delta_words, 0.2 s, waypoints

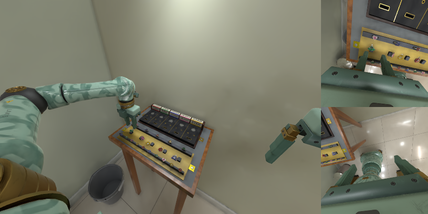R 294 220 104, 0 100 0, 84 0 -54, 110. L -152 386 415, 0 100 -1, 86 0 -52, 37. Base. Head 32 34. Camera 435, 0 55 83, 100 0 0

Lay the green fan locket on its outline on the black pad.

R right 0 tipaway 0 L left 9 down 9 away 5 tipaway 0 B500500500
